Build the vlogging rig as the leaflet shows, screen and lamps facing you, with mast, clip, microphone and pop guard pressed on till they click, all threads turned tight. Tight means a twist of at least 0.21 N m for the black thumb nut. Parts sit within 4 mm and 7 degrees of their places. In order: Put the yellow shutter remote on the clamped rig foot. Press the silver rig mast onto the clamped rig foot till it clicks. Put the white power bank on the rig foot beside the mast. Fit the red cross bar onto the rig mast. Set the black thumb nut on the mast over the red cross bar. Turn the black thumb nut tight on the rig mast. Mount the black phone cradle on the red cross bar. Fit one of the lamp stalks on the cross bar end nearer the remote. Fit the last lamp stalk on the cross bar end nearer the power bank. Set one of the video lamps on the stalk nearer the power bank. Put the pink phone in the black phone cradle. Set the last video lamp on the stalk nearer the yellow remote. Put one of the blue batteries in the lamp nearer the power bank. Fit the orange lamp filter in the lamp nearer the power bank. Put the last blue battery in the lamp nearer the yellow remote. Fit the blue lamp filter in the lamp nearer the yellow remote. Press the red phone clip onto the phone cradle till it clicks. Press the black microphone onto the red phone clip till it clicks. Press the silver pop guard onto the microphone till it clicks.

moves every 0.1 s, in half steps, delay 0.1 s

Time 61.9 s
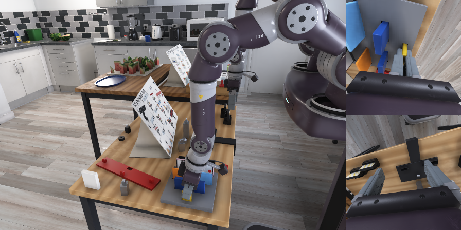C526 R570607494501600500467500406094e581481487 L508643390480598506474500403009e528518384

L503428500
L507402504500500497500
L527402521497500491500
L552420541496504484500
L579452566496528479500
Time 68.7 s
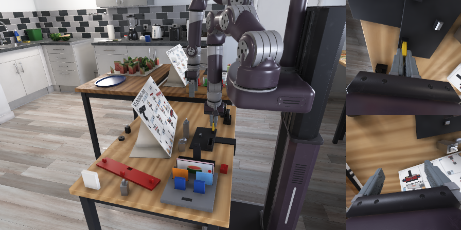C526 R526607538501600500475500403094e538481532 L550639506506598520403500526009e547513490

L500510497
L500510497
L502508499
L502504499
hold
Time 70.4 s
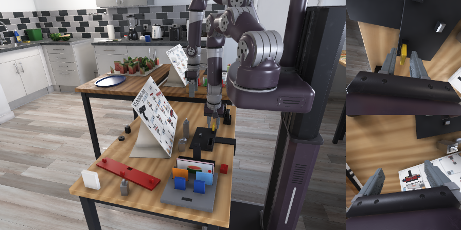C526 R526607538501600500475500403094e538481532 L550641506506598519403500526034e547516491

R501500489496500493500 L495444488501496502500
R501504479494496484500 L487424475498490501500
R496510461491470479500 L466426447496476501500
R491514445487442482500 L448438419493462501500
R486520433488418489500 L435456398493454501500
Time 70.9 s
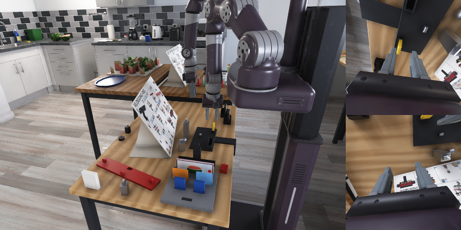C526 R526608533513599495489496401054e534483530 L545626498502598519401500514034e545501486

R481522427487404497500 L430470391492450499508
R481522424487398500500 L429476387490448501500
R481522424487398503500 L431478389490448501500
R481524424487396503500 L432478387490448498500
R480524426485398504500 L432478387490448498500
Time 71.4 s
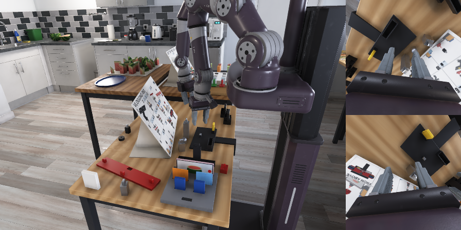C526 R520615514519598499569486429054e526489515 L526618471497599512405500470042e526492471

R478522433489412512500 L431478389490448498500
R478518440491430523500 L431478389490448498500
R483512457493460526500 L432478390492448496500
R489506475496486524500 L434478393492450496500
R494502490497498515500 L441480404493454495500
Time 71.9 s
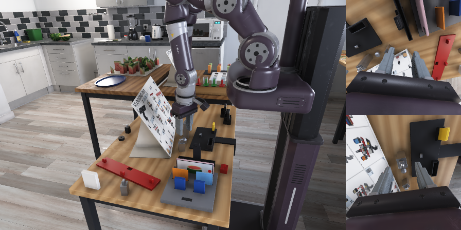C526 R515620499504600500599496483054e524494501 L507612442497600504428501430042e508486444

L451484419493460495500
L464488441495470497500
L478490464496482498500
L490494485497492500500
hold
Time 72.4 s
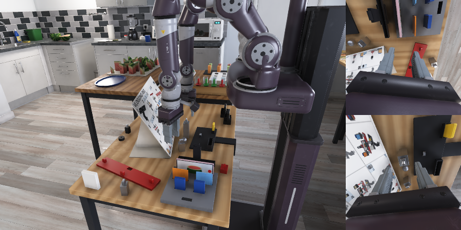C526 R514620498500600500599500484054e525494500 L497609426500600500449500414042e504482425

hold
hold
hold
hold
R503498500
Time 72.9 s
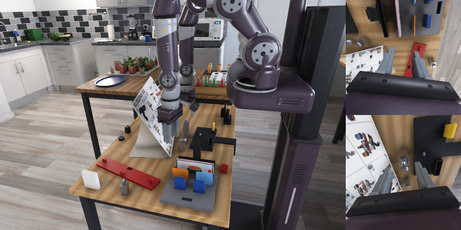C526 R514620499500600500599500483054e526494500 L497609426500600500450500414042e504482425

R504498499
hold
hold
hold
R501508502 L489502496500498500500
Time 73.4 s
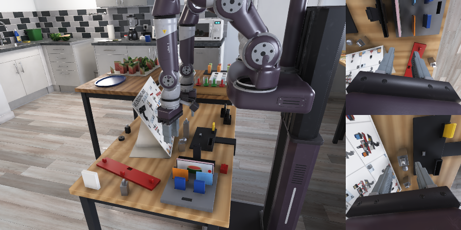C526 R514620498500600500599500484054e526494500 L497609426500600500450500414042e504482425

R504522502 L472506492501496502500
R504538502 L446512488501496504500
R504548502 L423516483502494506500
R501552502 L403522477504492507500
R503550500 L389526476505490509500
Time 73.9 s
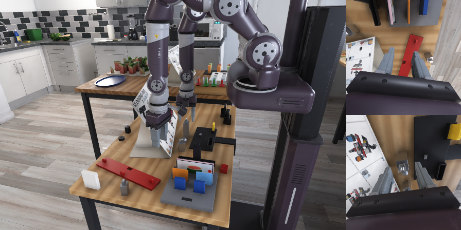C526 R515629499500600500599500483054e524501500 L483612424498600501453500412042e501486422

R503538500 L382526474506490510500
R503524500 L382526474503490510500
R501512502 L380524472503488510500
R501504502500500500460 L379526473502488512500
R501498502500500500460 L379526473503490513500
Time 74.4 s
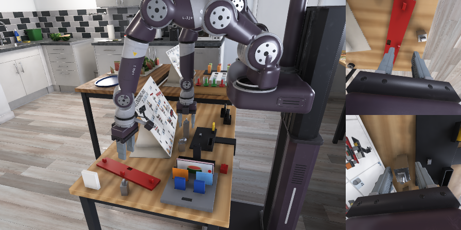C526 R515637499500600500599500483054e525510500 L452620417490599505462501407042e492500415

R503498500500500500460 L380526475503490513500
R503498500500500500490 L389522476503490510500
R503498500500500500490 L402518480502492509500
R501498502500500500490 L430512485502494509500
R501498502 L455508490501496507500
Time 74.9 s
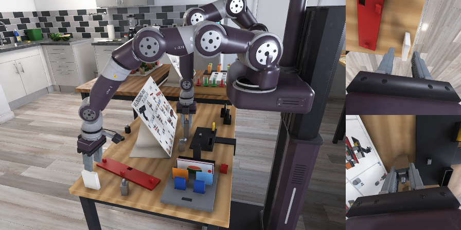C526 R515637499500600500599500483027e525510500 L423626411483598506469501405042e486521411

L479502497
hold
hold
hold
hold
hold
